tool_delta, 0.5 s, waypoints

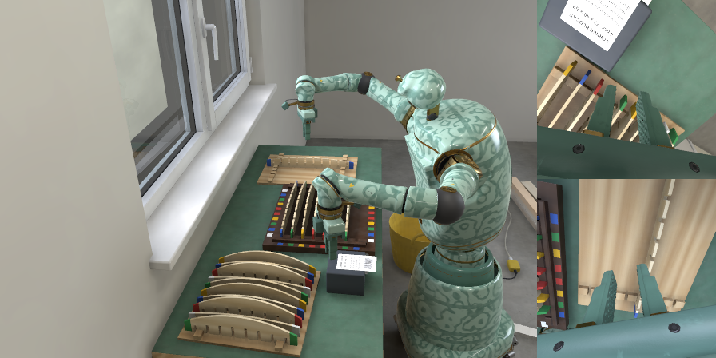R 111 816 1995, -1 100 -1, -19 1 98, 25. L 124 835 1182, 1 100 -1, 20 -1 -98, 25. Base. Camera 1001, -3 45 89, 100 6 0

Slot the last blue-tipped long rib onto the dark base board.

R471563495499500545500 L500500500
